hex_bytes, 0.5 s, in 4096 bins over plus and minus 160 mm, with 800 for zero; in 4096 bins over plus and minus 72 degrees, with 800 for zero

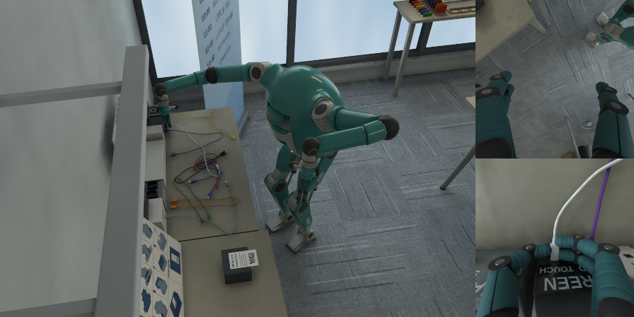R -477 1533 1915, 2 100 -10, 22 -10 -97, 6, tips 0 -13 130, 12 9 130, -12 11 131. L 221 1317 1192, -1 100 -1, 42 1 91, 126, tips 0 75 145, 12 -74 147, -12 -74 147. Base. Camera 2312, -3 69 73, 100 5 0

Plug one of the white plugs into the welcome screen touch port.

7E87FC8047FB7FC7FDFFF8008008008008008008008008008008008008008008000008008008008008008008008008007FD803800
